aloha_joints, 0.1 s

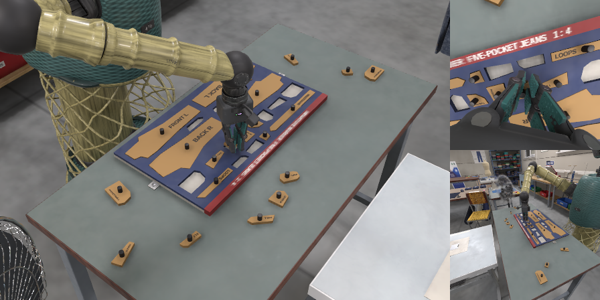R joints 131 42 43 115 -69 -64 90, 672 -217 41, 0 0 -100, -58 -82 0, 11. Torso joints 491. Base. Camera 1214 -1046 996, -40 58 -71, 83 56 -1
[2.282, 0.740, 0.742, 2.000, -1.199, -1.119, 1.573, 0.10, 0.491, 0.000, 0.000, 0.000]

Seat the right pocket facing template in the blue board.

[2.280, 0.739, 0.740, 2.000, -1.201, -1.114, 1.574, 0.00, 0.491, 0.000, 0.000, 0.000]
